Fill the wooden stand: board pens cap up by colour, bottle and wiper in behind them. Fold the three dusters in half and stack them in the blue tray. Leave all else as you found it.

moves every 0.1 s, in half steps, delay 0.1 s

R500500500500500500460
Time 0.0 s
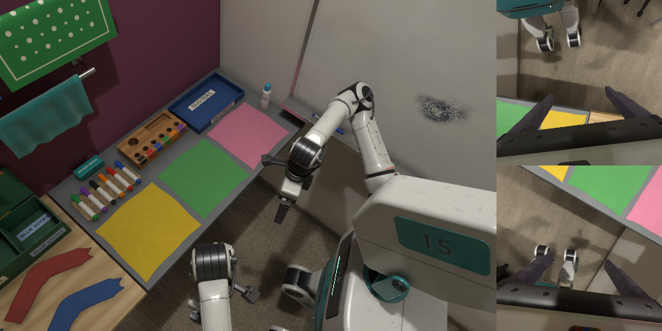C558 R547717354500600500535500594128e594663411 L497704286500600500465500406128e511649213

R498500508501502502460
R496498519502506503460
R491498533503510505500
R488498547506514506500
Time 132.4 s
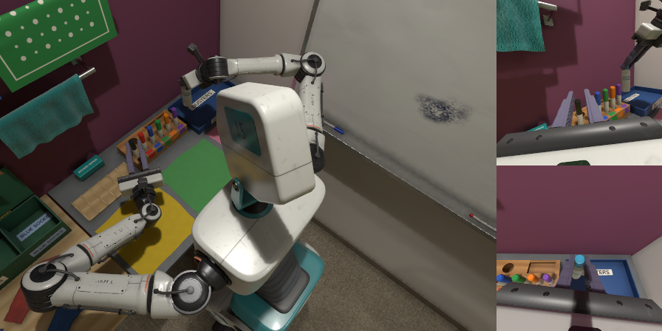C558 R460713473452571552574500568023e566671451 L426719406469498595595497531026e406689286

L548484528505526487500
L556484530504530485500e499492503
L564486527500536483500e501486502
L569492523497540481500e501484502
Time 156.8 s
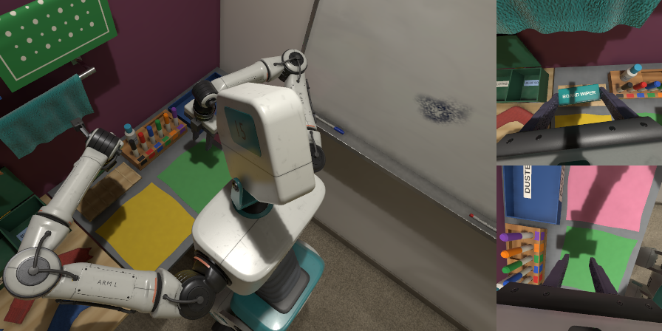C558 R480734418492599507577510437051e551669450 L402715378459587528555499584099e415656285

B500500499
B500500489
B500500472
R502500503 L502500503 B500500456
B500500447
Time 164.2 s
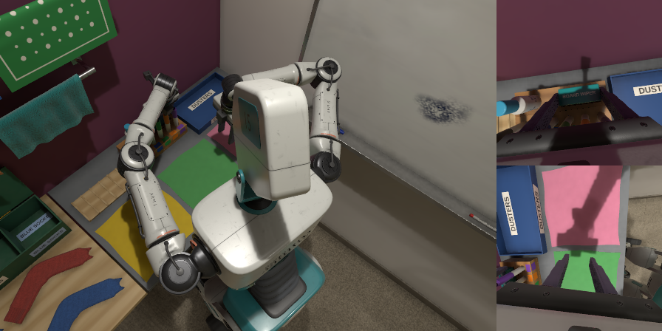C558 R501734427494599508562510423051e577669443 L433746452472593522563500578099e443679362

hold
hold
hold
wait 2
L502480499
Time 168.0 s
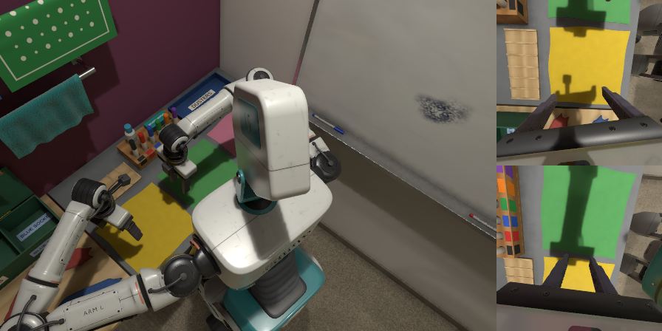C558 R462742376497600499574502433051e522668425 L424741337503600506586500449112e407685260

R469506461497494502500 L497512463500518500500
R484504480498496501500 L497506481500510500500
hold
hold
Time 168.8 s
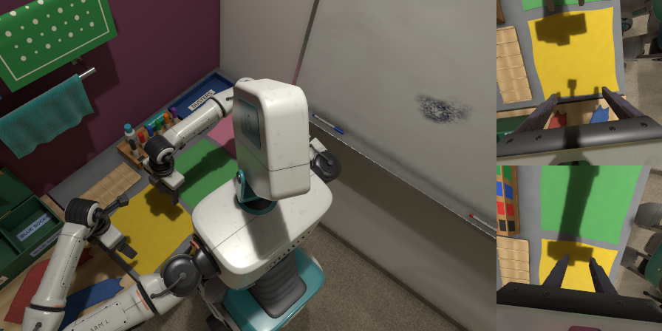C558 R455744367497600496578500437051e514671418 L423745329504600506577500437112e412690251

R500538500 L502534499498498501460
R500536500 L501534502500500500467
R500534500 L500534500
R500530500e497508499 L500530500500500500500
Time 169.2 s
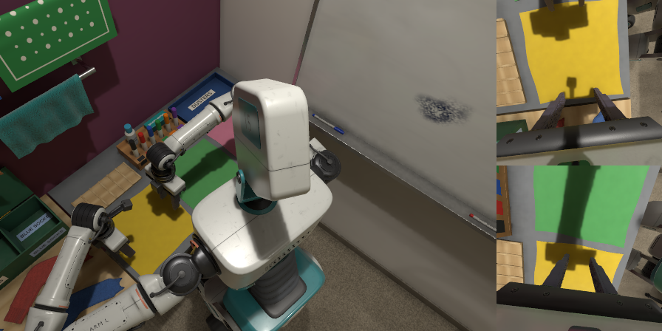C558 R455753367497600496578500437051e513675419 L423753329504600505578500437072e413691250

R500526500 L500524500
R498518501 L500518500
R498514501 L500512500
L500506500
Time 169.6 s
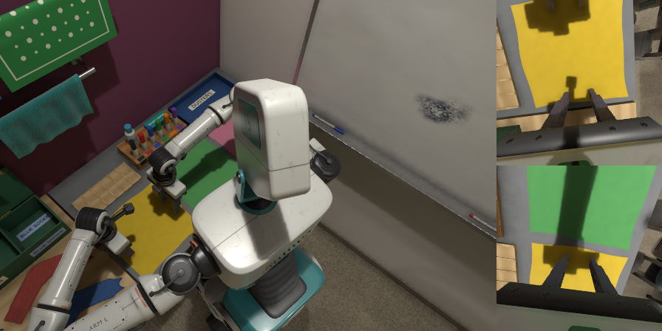C558 R455758367497600496578500437051e513677419 L423758329504600505578500437050e413691250

R500502500
hold
hold
R500502500 L500504500
R500508500 L500508500
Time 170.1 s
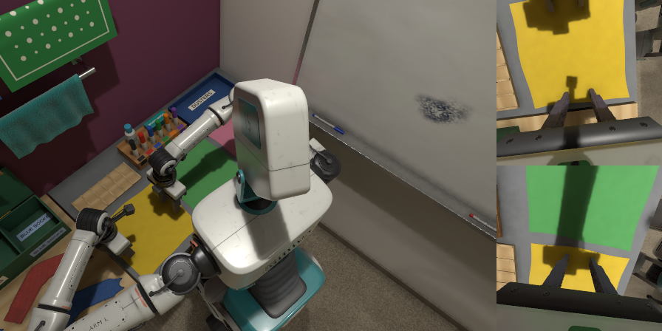C558 R455759367497600496578500437051e513678419 L423759329504600505578500437050e413691250

R500508500 L500508500
R500506500
L500502500
R500502500
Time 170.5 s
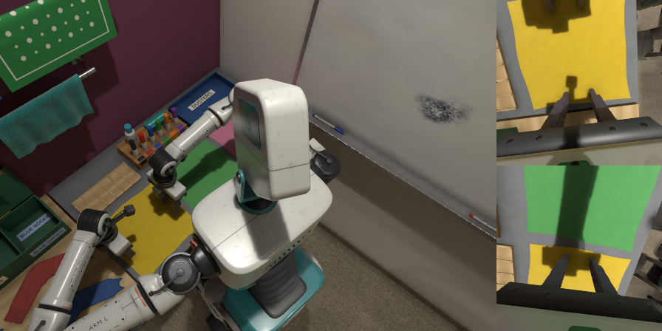C558 R455761367497600496578500437051e512679419 L423761329504600505578500437050e413692250

R500502500 L501502502
R500504500 L501504502
L500506500
R500502500500500500497
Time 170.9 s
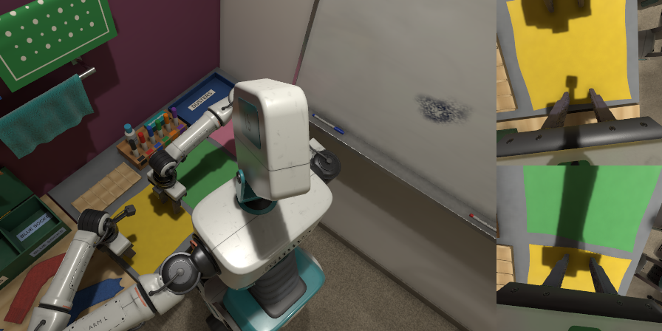C558 R455761367497600496578500437051e512679419 L423761329504600505578500437050e412692250

R499504498500500500490 L500506500
R499504498500500500497
R500504500500500500490
R500504500500500500505
R500504500500500500509
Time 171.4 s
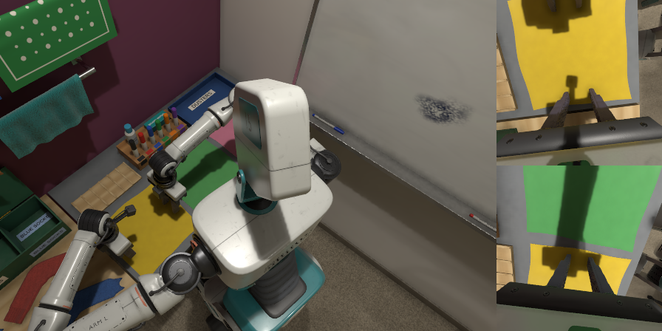C558 R455761367497600496578500437041e512679418 L423761329504600505578500437050e412692251

hold
hold
hold
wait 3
R500504500500500500494 L500504500499500498494
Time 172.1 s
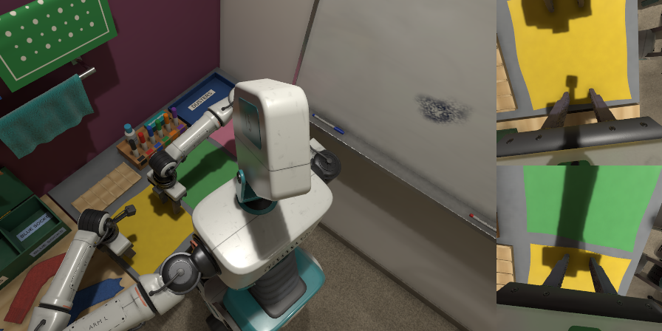C558 R454761367497600496578500437050e512679418 L423761329504600505578500437050e412692251

hold
R500506500500500500494
hold
R500504500500500500494 L502506499500500500494
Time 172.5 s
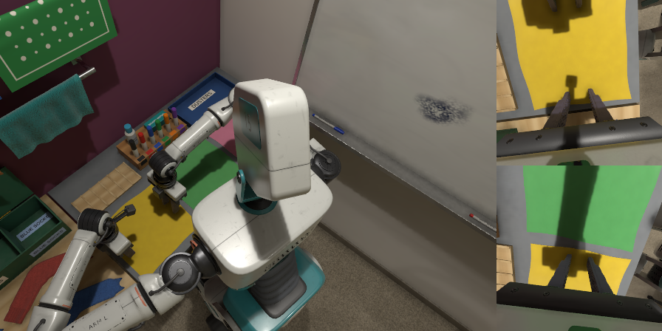C558 R455761367497600496578500437040e512679418 L423761329504600505578500437044e412692251

hold
R500506500500500500494 L502506499499500498494
hold
R498506501500500500494 L502506499502500499494
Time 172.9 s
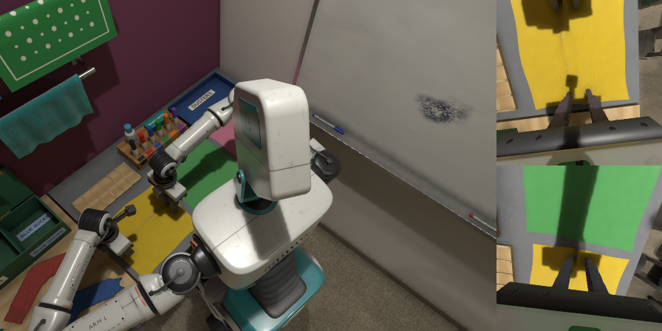C558 R455761367497600496578500437029e512679418 L423761329504600505578500437034e412692251

hold
R500504500500500500494 L502506499499500498494
hold
R501506502500500500494 L499506498500500500494
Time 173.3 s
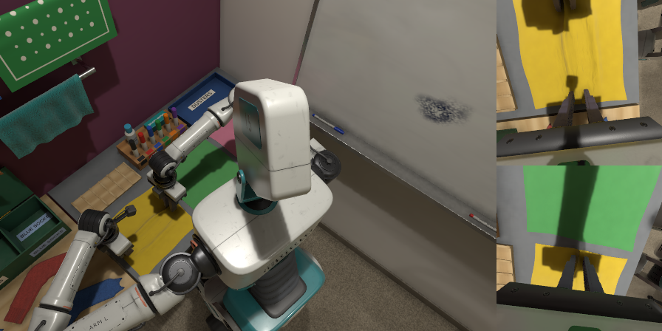C558 R454761367497600496578500437019e512679418 L424761329504600505578500437024e412692251

hold
R503506501499500498495 L499504498499500498494
L499506498
R502506499499500498497 L497506499500500500495
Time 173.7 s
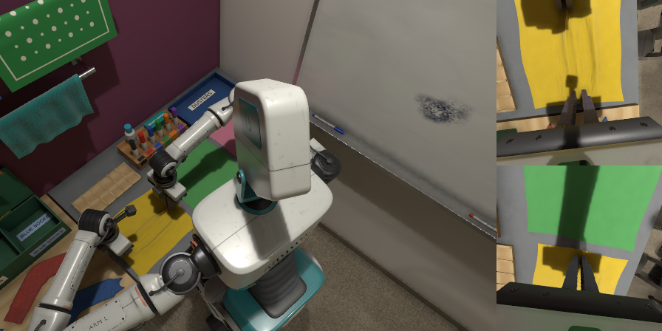C558 R454761367496600496578501437008e512679419 L424761329504600505578500437014e412692251

hold
R502506499502500499497 L499506498500500500497
hold
L499506498500500500497
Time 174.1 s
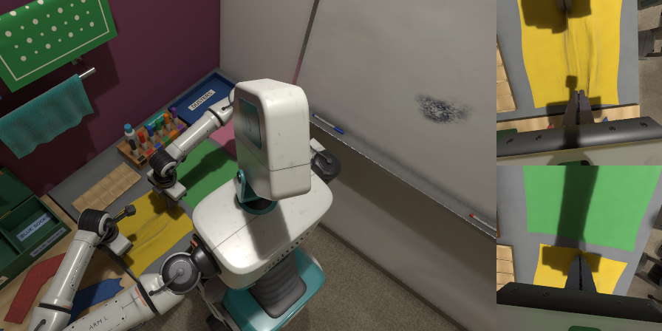C558 R454761367496600496577501437002e512679419 L423761329504600505578500437003e412692251

R503508501499500498504
hold
hold
R502506499 L499508498
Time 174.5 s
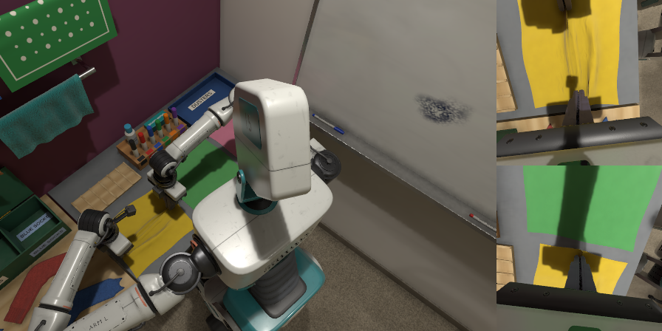C558 R454761367496600496577500437003e512679419 L424761329504600505578500437002e413692250

L499506498500500500504
hold
hold
R503508501
hold
R502506499
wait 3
R503508501
hold
hold
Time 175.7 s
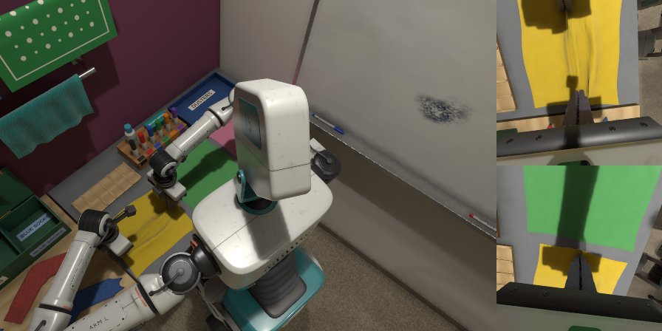C558 R454761367496600496577500437003e512679419 L424761329504600506578500437002e413692250

R502506499
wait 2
R503506501500498500540 L499506498499500498540
R503506501500498500540 L499506498499500498540
R502506499501500497540 L499506498500500500540
R502506499501500497540 L499506498500500500540
